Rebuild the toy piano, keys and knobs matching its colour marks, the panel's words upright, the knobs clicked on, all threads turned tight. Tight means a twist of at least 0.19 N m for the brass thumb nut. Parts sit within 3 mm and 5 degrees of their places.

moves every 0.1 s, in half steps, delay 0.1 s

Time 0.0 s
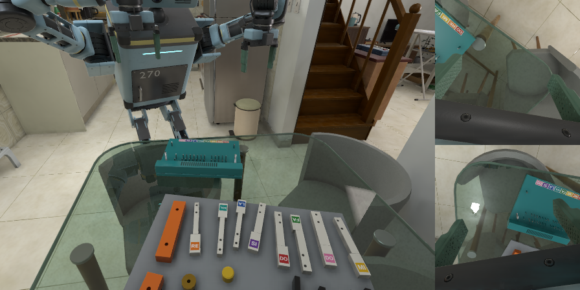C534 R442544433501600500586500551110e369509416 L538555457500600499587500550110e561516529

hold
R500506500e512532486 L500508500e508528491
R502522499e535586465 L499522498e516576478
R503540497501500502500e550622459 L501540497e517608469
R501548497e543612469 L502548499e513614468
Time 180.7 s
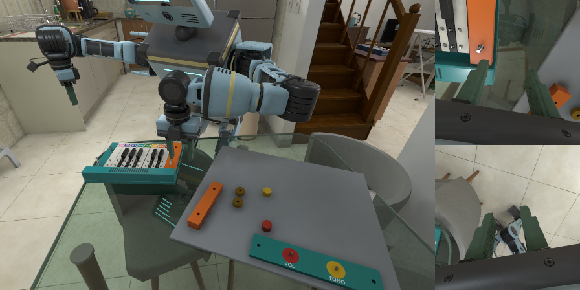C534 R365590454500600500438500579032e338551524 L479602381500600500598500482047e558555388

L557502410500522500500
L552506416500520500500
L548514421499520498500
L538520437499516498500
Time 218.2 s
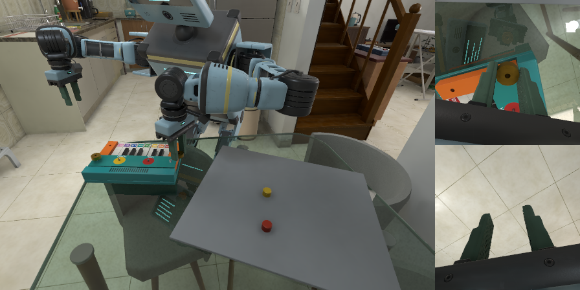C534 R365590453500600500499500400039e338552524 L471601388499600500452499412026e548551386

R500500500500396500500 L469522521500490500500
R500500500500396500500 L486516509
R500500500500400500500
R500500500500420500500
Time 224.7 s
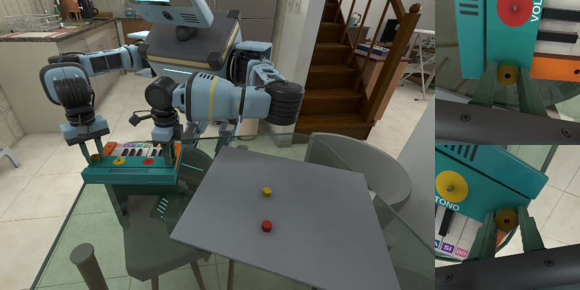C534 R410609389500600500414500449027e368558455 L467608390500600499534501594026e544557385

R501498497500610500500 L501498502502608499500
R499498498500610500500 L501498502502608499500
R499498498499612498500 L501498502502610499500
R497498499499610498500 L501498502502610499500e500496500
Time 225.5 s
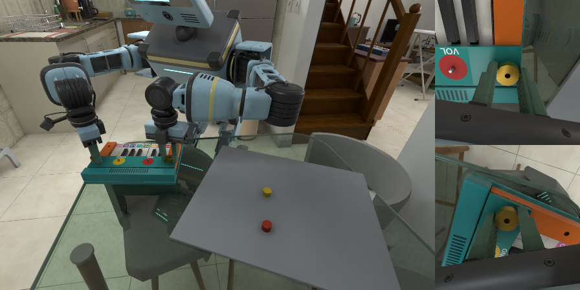C534 R411609389501600500466500594027e369558454 L466608390499600500587501450026e544557385

R494498500500612500500e497494503 L503498501501610497500e500496500
R494498502500612500500 L503498501501608497500
R494498502500606500500 L503498501499604498500
R494498502500586500500 L503498501499586498500
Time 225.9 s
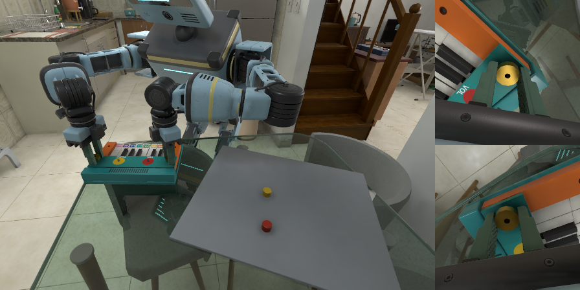C534 R411609389501600500536500593027e369558455 L466608390499600500533500406026e544558385

R494498502500562500500 L504498501499562498500
R495498504500536500500 L504498501499534498500
hold
hold
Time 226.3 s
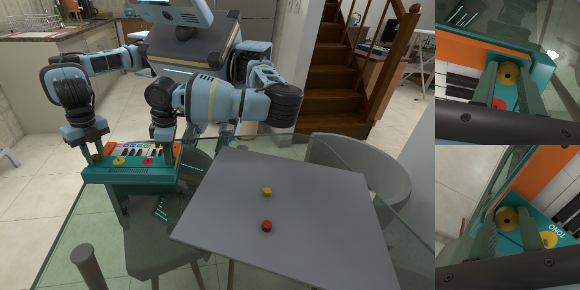C534 R411609389501600500562499579027e369558455 L466608390499600500504500400026e544558385

hold
R495498504500476500510 L504498501499476498510e500492500
R495498504500450500508 L504498501499448498509
R497498503500422500500 L504498501499420498500
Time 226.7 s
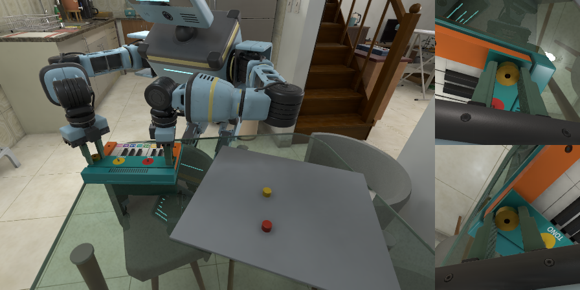C534 R410609389501600500540500592035e369558455 L466608390499600500529500404035e544557385

R500498500500400500500 L500500500500400500500
R500500500500392500500 L500500500500392500500e500496500
R500500500500390500500 L500500500500390500500
R500500500500390500500 L500500500500390500500
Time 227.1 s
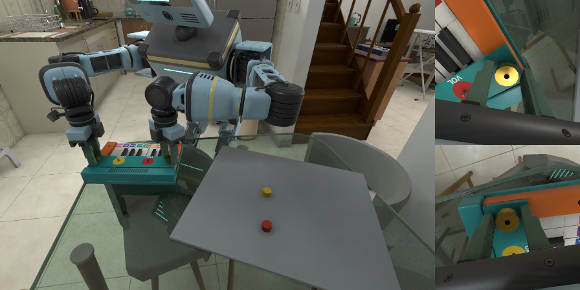C534 R410609389501600500470500596035e369558455 L466608390499600500585500447035e544557385

R500500500500390500500 L500500500500390500500
R502500499499392498500 L500500500500392500500e500494500
R500500500499390498500 L500500500500390500500
R500500500500390500500 L500500500500390500500
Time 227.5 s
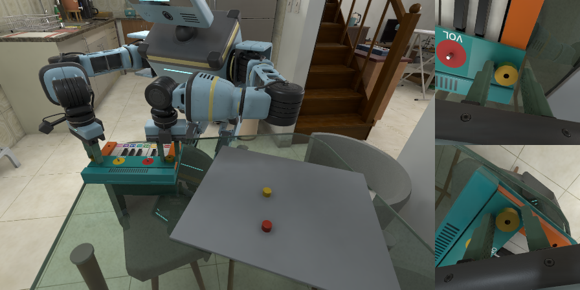C534 R410609389501600500409501542035e369558455 L466608390499600500596501527035e544557385

R500500500500390500500 L500500500500390500500
R500500500500390500500e498492501 L500500500500390500500e498494501
R500500500499390498500 L500500500500390500500
R500500500499390498500 L500500500500390500500
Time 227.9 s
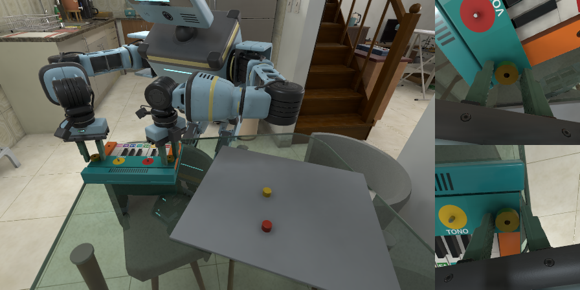C534 R410609389501600500408501462035e369557455 L466608390499600500545500589035e544556385

R500500500498390501500 L500500500500390500500
R500500500498390501500 L500500500500390500500
R500500500500390500500 L500500500500390500500e500494500
R500500500500390500500 L500500500499390498500
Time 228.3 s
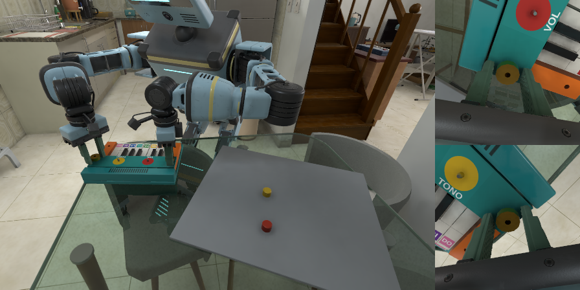C534 R410609389501600500476500403035e368558455 L466608390499600500455500589035e544556385

R500500500500390500500 L500500500499390498500
R500498500500390500500 L500500500500390500500
R500500500500392500500 L500500500500390500500e504492501
R500500500500390500500 L500500500500390500500
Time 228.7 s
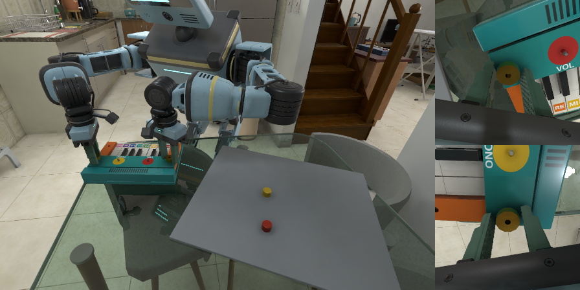C534 R410609389501600500547499412035e368558455 L466608390499600500407499536035e544555385

R500500500500390500500 L500500500499390498500
R500500500500390500500 L500500500499390498500
R500500500500390500500 L500500500498390501500
R500500500500390500500 L500500500498390501500
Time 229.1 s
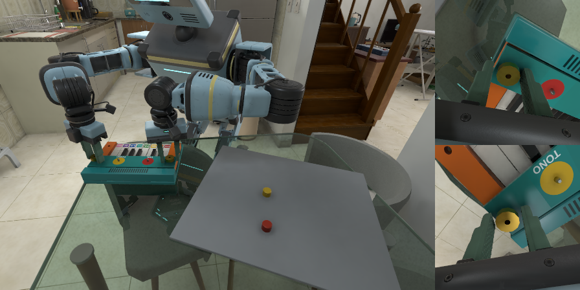C534 R410609389501600500597499475035e368558455 L466608390499600500410499455035e544555385

R500500500500394500500e500492500 L500500500500394500500e500492500
R500500500500414500500 L500500500500414500500
R500500500500442500484 L500498500500442500484
R500500500500490500500 L500500500500490500500
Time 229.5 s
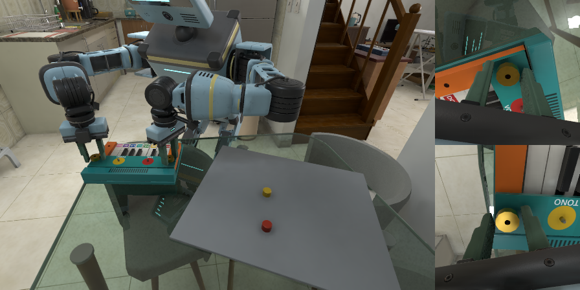C534 R410609389501600500592499538032e368557455 L466608390499600500455499411030e544554385

R499500498500536500500 L500500500500536500500
R500500500500574500500 L501500502502576499500
R500500500500600500500 L501500502502600499500
R499500498500610500500 L501500502500608500500e500498500
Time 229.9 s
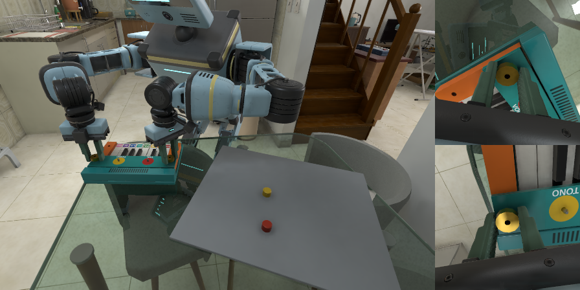C534 R410609389501600500600499490027e368558455 L466608390499600500418499442027e544555385

R499500498500610500500 L501500502500610500500
R499500498500610500500 L501500502502612499500
R497500499500610500500 L503500501502612499500
R498500501500610500500e500494500 L503500503500610500500e502498499
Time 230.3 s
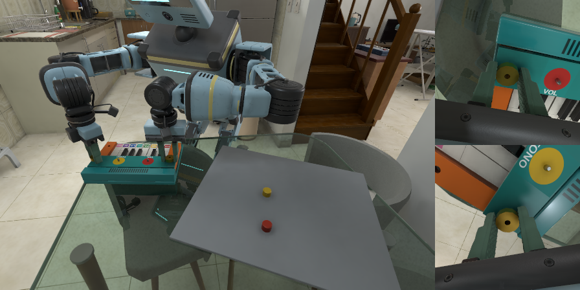C534 R410609389501600500560499420027e368558455 L466608390499600500402499522027e544556385

R498500501500610500500 L503500503500610500500
R498500501500610500500 L503500503502612499500
R498500501500610500500 L503500501502610499500
R498500501502610499500 L504500501500610500500e504498501
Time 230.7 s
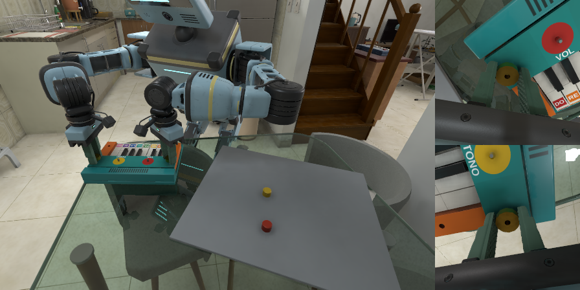C534 R410609389501600499481500402027e368558455 L466608390499600500450500587027e544556385

R498498501502610499500 L504500501500610500500
R498498501500610500500 L504500501501610497500
R498498501502610499500 L504500501501610497500
R498498501502610499500 L504500501500612500500
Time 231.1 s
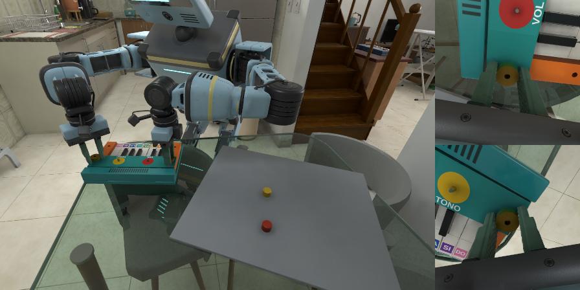C534 R410609389501600500415500447027e369558455 L466608390499600500530500595027e544557385

R498498501500610500500 L504500501500612500500e504498501
R498498501500610500500 L504500499499610498500
R498498501502610499500 L504500499499610498500
R500498500500610500500e500496500 L504500499500610500500
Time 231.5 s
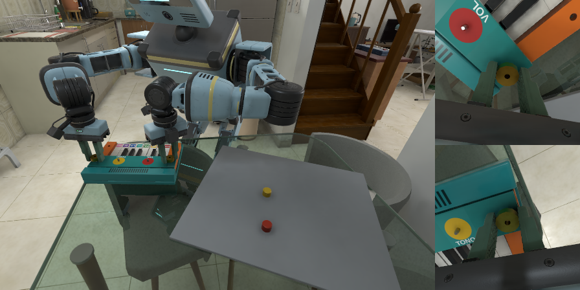C534 R410609389501600500404501527027e369558455 L466608390499600500591501542027e544557385

R500498500500610500500 L504500499499610498500
R500498500500610500500 L504500499499610498500e500496500
R500498500500610500500 L504500499500610500500
R500498500500610500500 L501500497500610500500
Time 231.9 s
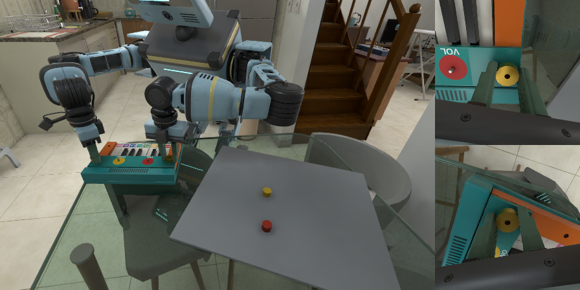C534 R410609389501600500456500590027e369558455 L466608390499600500592501461027e544557385

R500498500500610500500 L501500497500610500500
R500498500500610500500 L501500497500610500500e500496500
R500498500500606500500 L502500499500606500500
R500498500500586500500e497494503 L502500499500586500500
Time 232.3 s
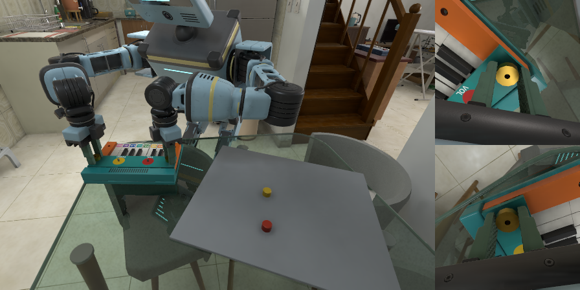C534 R410609389501600500535500594027e369559455 L466608390499600500534500406027e544557385

R500498500500562500500 L500500500500562500500
R500498500500534500500 L500500500500534500500
R500498500500512500500
hold
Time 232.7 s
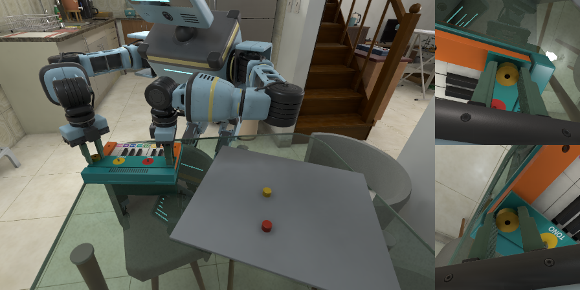C534 R410609389501600500561500579027e368558455 L466608390500600500505500400027e544557385

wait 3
R500496500
hold
hold
R500496500500476500510 L500500500500478500510
R500496500500450500508 L500500500500450500508
R500496500500424500500 L500500500500422500500
